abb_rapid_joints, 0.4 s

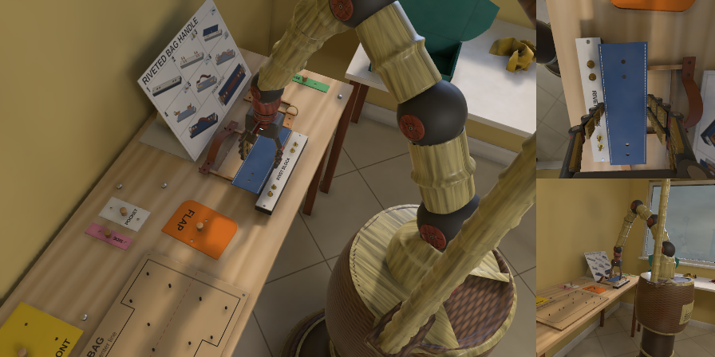R joints 3 34 13 109 0 24 64, 560 -24 61, 0 0 -100, 92 39 0, 83. Torso joints 266. Base. Camera -32 624 1172, 38 -45 -81, -69 -72 7
MoveAbsJ [2.8,34.3,13.1,108.6,0.5,23.5,63.5], vmax, fine, tool0;
g_MoveTo 82.6;
Set_torso [265.7];
Set_base [0.0,0.0,0.0];

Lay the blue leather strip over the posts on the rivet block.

MoveAbsJ [6.0,29.8,16.1,115.4,0.5,18.3,60.3], vmax, fine, tool0;
g_MoveTo 70.0;
Set_base [0.1,0.1,0.0];
